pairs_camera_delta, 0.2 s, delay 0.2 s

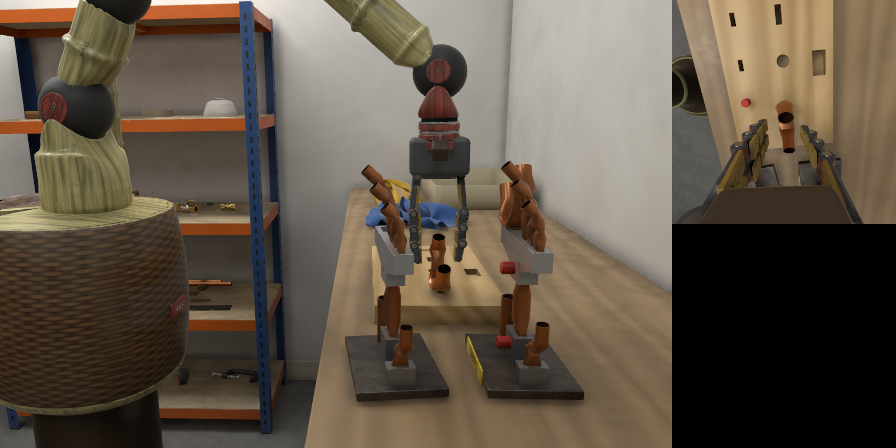R 166 40 897, 3 98 21, 99 0 -11, 52. Camera 345, -2 -98 -22

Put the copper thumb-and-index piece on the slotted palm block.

position x=+6 y=+15 z=+13 rotation rx=+0.0 ry=-3.0 rz=-1.1
